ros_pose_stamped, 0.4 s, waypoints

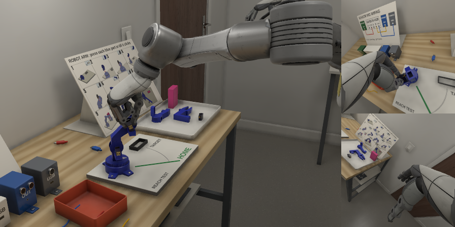R 498 -360 302, 0 0 -100, 96 29 0, 104, tips 9 -10 133, 25 112 135, 6 113 135, -11 113 131. L 584 533 169, 1 -24 -97, -69 -71 17, 0, tips 17 -41 133, 18 -62 136, 7 -49 68, -11 -47 60. Camera 52 1268 545, 45 -81 -36, -87 -48 0
right_pose: {position: {x: 0.4981, y: -0.3605, z: 0.3019}, orientation: {x: 0.596, y: 0.803, z: 0.002, w: 0.002}}
right_gripper: {position: 0.1037}
right_thumb: {thumb_x: 0.0088, thumb_y: -0.0099, thumb_z: 0.1331}
right_index: {index_x: 0.0249, index_y: 0.1123, index_z: 0.1349}
right_middle: {middle_x: 0.0065, middle_y: 0.1127, middle_z: 0.1353}
right_ring: {ring_x: -0.0114, ring_y: 0.1131, ring_z: 0.1313}
left_pose: {position: {x: 0.5841, y: 0.5330, z: 0.1693}, orientation: {x: 0.923, y: -0.365, z: 0.050, w: 0.110}}
left_gripper: {position: 0.0000}
left_thumb: {thumb_x: 0.0170, thumb_y: -0.0407, thumb_z: 0.1328}
left_index: {index_x: 0.0178, index_y: -0.0617, index_z: 0.1357}
left_middle: {middle_x: 0.0068, middle_y: -0.0489, middle_z: 0.0676}
left_ring: {ring_x: -0.0106, ring_y: -0.0470, ring_z: 0.0601}

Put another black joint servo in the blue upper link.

right_pose: {position: {x: 0.4981, y: -0.3610, z: 0.3017}, orientation: {x: 0.596, y: 0.803, z: 0.002, w: 0.001}}
right_index: {index_x: 0.0249, index_y: 0.1122, index_z: 0.1349}
right_middle: {middle_x: 0.0065, middle_y: 0.1127, middle_z: 0.1354}
left_pose: {position: {x: 0.5834, y: 0.5328, z: 0.1672}, orientation: {x: 0.927, y: -0.366, z: 0.042, w: 0.068}}
left_thumb: {thumb_x: 0.0192, thumb_y: -0.0752, thumb_z: 0.1156}
left_index: {index_x: 0.0258, index_y: -0.0198, index_z: 0.1097}
left_middle: {middle_x: 0.0068, middle_y: -0.0486, middle_z: 0.0677}
left_ring: {ring_x: -0.0106, ring_y: -0.0464, ring_z: 0.0604}
